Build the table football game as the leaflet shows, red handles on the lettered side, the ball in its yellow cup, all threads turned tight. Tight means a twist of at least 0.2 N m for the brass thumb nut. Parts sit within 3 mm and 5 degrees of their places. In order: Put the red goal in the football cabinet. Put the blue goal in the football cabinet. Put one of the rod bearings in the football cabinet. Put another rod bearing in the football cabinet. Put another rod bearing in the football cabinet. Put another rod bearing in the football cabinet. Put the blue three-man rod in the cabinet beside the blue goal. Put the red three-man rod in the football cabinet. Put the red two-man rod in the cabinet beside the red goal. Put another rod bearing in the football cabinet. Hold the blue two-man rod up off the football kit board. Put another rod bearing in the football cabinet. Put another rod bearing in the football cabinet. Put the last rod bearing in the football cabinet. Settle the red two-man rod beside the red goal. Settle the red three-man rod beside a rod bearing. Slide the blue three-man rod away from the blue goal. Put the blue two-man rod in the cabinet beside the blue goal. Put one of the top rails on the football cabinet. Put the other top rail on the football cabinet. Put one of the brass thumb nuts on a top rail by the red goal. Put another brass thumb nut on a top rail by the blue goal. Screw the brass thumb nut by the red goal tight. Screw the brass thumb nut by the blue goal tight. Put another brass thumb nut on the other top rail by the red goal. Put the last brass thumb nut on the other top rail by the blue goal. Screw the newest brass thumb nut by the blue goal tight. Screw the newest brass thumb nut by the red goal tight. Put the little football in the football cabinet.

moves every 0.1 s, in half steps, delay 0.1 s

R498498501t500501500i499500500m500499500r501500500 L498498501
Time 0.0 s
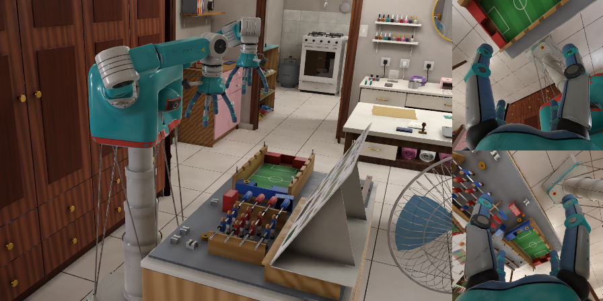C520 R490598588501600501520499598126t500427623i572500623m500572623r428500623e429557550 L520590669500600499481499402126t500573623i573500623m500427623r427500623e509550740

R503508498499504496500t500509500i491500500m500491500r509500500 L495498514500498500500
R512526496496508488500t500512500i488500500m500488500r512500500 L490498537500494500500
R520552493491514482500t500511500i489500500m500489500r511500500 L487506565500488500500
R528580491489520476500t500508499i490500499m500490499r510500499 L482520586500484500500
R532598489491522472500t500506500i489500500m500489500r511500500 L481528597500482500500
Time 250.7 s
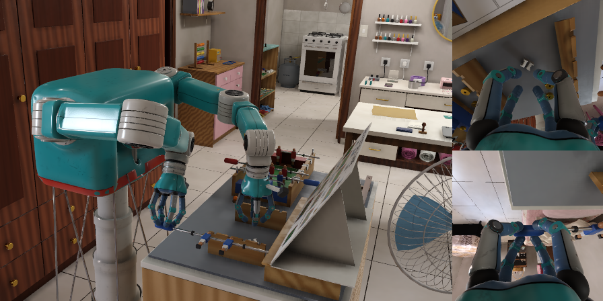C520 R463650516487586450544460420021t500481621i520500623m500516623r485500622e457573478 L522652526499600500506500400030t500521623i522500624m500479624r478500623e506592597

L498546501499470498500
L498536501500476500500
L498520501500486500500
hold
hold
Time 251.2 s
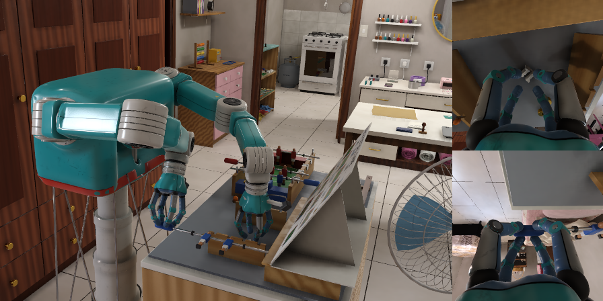C520 R463650516487586450544460420021t500481621i520500623m500516623r485500622e457573478 L522662526500600500527500404030t500521623i522500624m500479624r478500623e505598596

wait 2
L497508500
L498520501500498500500
L498524501
L498520501t500496500i495500500m500505500r504500500
L498512501t500495500i494500500m500506500r505500500
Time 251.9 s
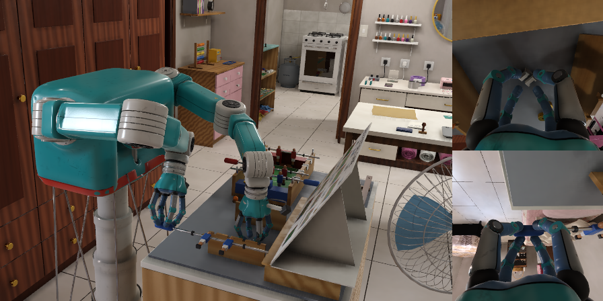C520 R463650516487586450544460420021t500481621i520500623m500516623r485500622e457573478 L522666526500600500528500404030t500521623i522500624m500479624r478500623e504600596

Lt500495500m500506499
Lt500495500i494500499m500507499r505500500
Lt500495500i494500499m500506499r505500500
Lt500495500i494500500m500505500r505500500
Lt500500499i499500500m500500499r505500500
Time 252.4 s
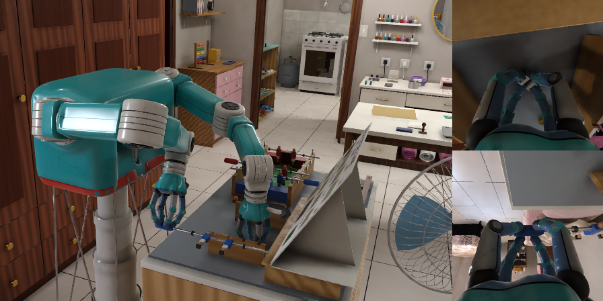C520 R463650516487586450544460420021t500481621i520500623m500516623r485500622e457573478 L522667527500600500528500404016t500515624i515500623m500486623r484500623e503601596

Lt500496498i496500498m500505498r504500498
L498494501t500494496i492500495m500509495r507500496
L498478501t500494497
L498458501
L498448501t500495498i493500497m500507497
L498444501
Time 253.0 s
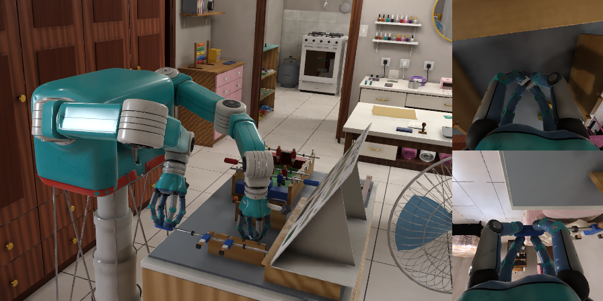C520 R463650516487586450544460420021t500481621i520500623m500516623r485500622e457573478 L522663527500600500528500404014t500514623i514500623m500487623r486500623e504599596

L497442500
L498442501
L498444501
L499444506
L499446516502496499500
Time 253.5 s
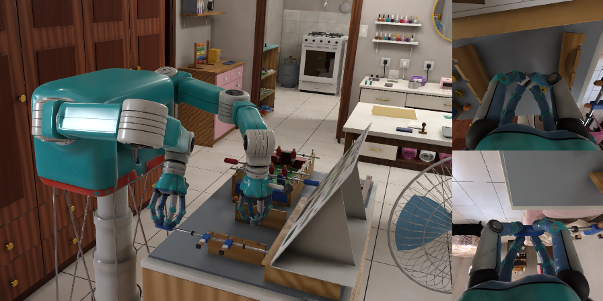C520 R463650516487586450544460420021t500481621i520500623m500516623r485500622e457573478 L522649526500600499528499404014t500514623i514500623m500487623r486500623e507591598

L502450529500490500500
L505462559499480498500
L506474588497472500500
L508486604497468500500e561504614
L509492608497466500500
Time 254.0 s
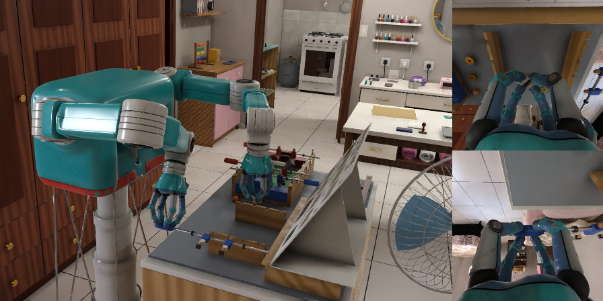C520 R463650516487586450544460420021t500481621i520500623m500516623r485500622e457573478 L523638538501600499541498409014t500514623i514500623m500487623r486500623e517585612

L507494610497466500500
L507494610497466500500
L509496611497464500500
L507494610497464500500
L507494610498466501500
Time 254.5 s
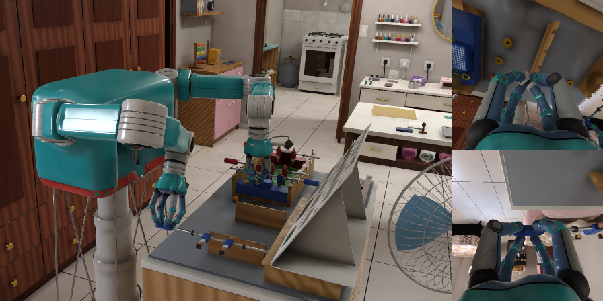C520 R463650516487586450544460420021t500481621i520500623m500516623r485500622e457573478 L526637568503600495568494427014t500514623i514500623m500487623r486500623e527585643

L507496610498466501500
L509496608496466501500
L509496608496466501500
L507498610496466501500
L506498608496466501500
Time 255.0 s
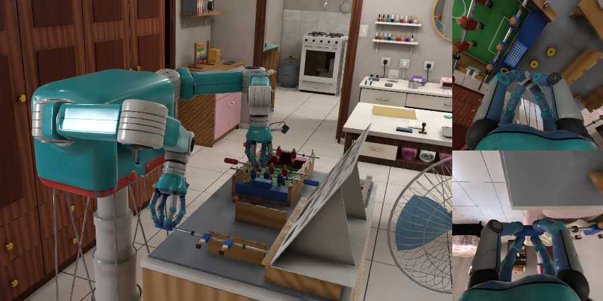C520 R463650516487586450544460420021t500481621i520500623m500516623r485500622e457573478 L529636597505600493588493452014t500514623i514500623m500487623r486500623e524584673

L509498608496466501500
L509498608496466501500
L507500610497466502500
L507500610497464502500
L509500608496464501500
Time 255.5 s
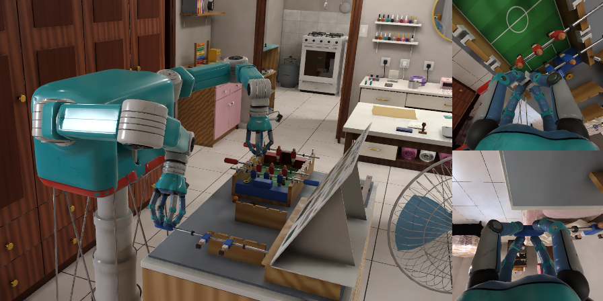C520 R463650516487586450544460420021t500481621i520500623m500516623r485500622e457573478 L532637627507599490598492483014t500514623i514500623m500487623r486500623e508579701

L508500607496466501500
L509502608494466502500i492500496m501507497
L509502608494468502500
L508504604496478501500
L507508592
